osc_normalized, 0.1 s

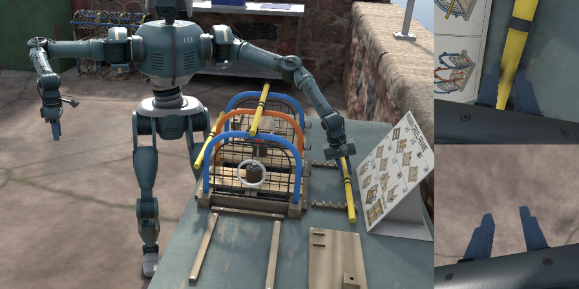R 264 -463 121, 2 0 -100, 100 -4 2, 34. L 552 594 21, 14 33 -93, -35 -86 -36, 19. Base. Camera 1898 -184 826, -88 18 -43, 20 98 2

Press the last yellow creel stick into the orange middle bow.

[0.000, 0.000, 0.000, 0.000, 0.000, 0.000, 0.38, -0.001, -0.009, 0.050, -0.006, 0.004, -0.002, 1.00, 0.000, 0.000, 0.000]
